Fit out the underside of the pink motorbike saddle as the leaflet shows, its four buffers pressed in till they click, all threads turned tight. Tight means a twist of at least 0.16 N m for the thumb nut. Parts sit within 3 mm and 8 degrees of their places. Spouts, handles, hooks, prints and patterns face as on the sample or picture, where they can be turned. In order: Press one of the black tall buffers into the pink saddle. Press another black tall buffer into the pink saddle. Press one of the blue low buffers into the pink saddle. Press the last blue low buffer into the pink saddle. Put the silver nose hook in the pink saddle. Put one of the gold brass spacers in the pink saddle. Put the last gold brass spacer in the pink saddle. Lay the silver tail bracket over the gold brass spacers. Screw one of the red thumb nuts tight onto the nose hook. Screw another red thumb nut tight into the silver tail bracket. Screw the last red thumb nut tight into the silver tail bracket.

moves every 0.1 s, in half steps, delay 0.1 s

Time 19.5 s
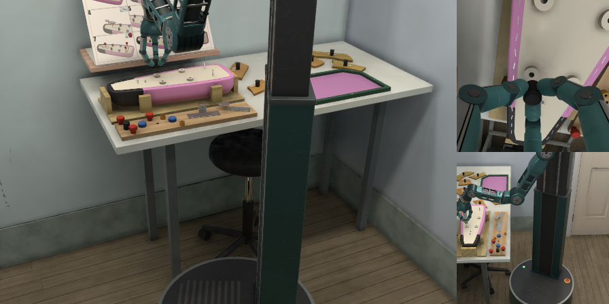C530 R436650673500600500515500401013t500485651i512507652m486508652e468604598

R501524502
R501530502
R500522500502500499500
R502518499
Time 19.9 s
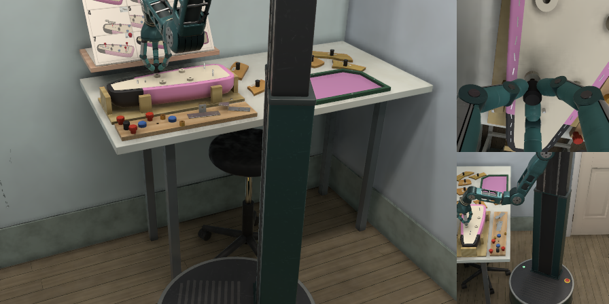C530 R436655673500600500515500401013t500485651i512507652m486508652e468604597

R501518497
R501520497
R503524492497502499500
R504530489495502498500
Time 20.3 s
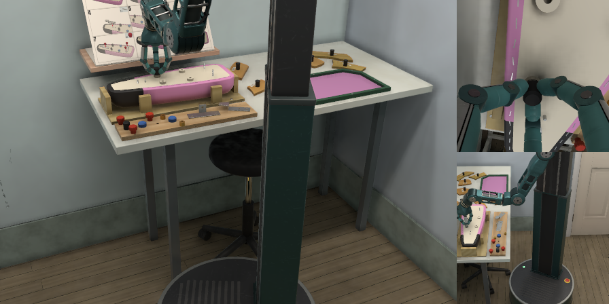C530 R436658673500600501515501401013t500485651i512507652m486508651e468605597

R506540486
R505544484494500496500
R505544484
Rm535480471
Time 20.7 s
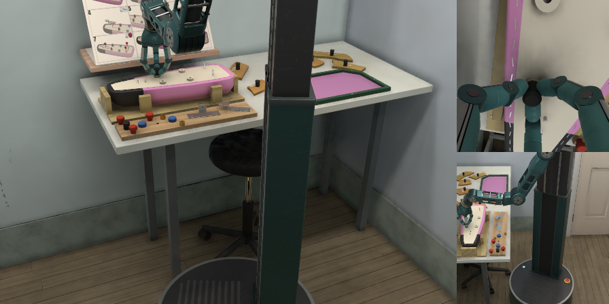C530 R436658673500600501514501401013t500485651i512507651m486508651e468604597

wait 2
R505530487
R503516492495500498500
R500506496497500499500
R499498498
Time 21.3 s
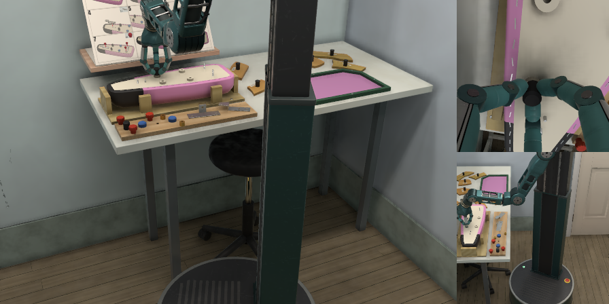C530 R436658673500600500514500401013t500485651i512507651m486508651e468604597

R499496498500498500500
hold
hold
hold
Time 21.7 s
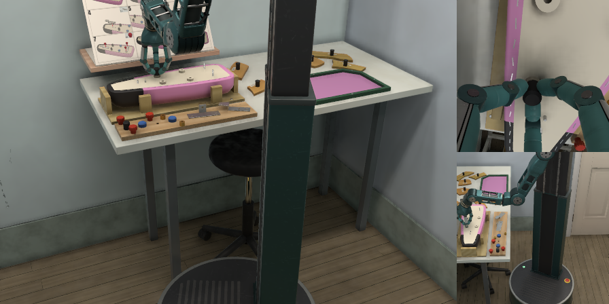C530 R436658673500600500515500401013t500485651i512507652m486508651e468605596

R500498500t500515492i480488487m520488488
Rt500500499i499500500m501500500
R500500500t500499500i501500500m499500500
Rt500499500i501500500m499501500
Rt500499499i501500499m499501499
R498498501t500498499i501501499m499501499
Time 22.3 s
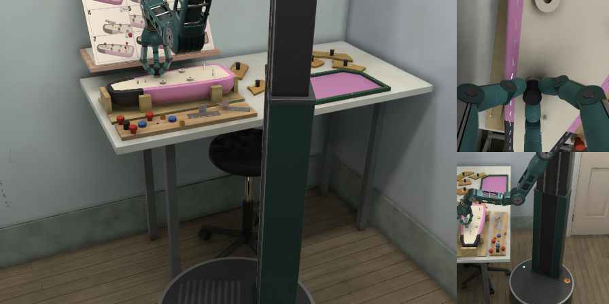C530 R436658673500600500515500401018t500483651i514508653m484509652e468605597

R500482500500502500500t500493500i507504499m495503500
R499464498501506502500t500493501i508505500m495503501
R497464490507524505500t500496501i506504500
R495474480512546512500t500499501i503501501
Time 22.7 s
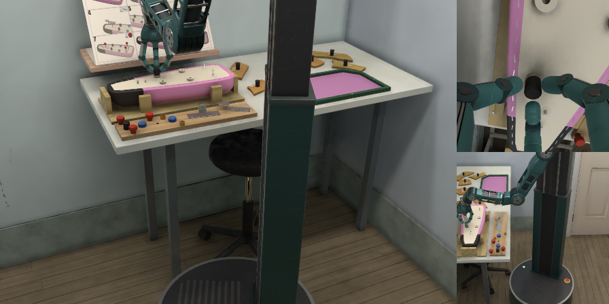C530 R436654673499600501513501401029t500477651i519511652m481511652e468604597

R493486472515560517500
R490494471514564520500
R490500471511564523500t500499500
R491502473511564526500
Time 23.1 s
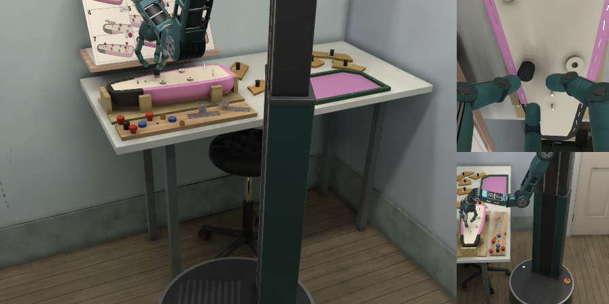C530 R434650668490599513473510404033t500476652i522513653m479512652e469608589

R491504473509566527500
R489504474505564529500
R489506472502564532500
R490506471501562533500
